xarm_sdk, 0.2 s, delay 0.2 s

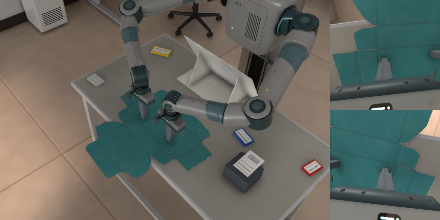R 623 -134 15, 0 5 -100, 2 -100 -5, 0. L 620 50 15, 0 -5 -100, 2 -100 5, 0. Base. Camera 1270 760 1285, -44 -50 -75, -76 65 1
right.set_servo_cartesian([623.3, -134.4, 15.0, -177.0, -0.1, 1.0])
right.set_gripper_position(0)
left.set_servo_cartesian([619.5, 49.8, 15.0, 176.9, 0.1, 1.2])
left.set_gripper_position(0)
base.move(0.0, 0.0, 0.0)

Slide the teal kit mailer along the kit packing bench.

right.set_servo_cartesian([663.5, -130.1, 11.5, -177.0, -0.2, 1.1])
left.set_servo_cartesian([639.1, 52.9, 11.6, 176.8, 0.0, 1.1])
base.move(-0.2, -0.2, 0.0)
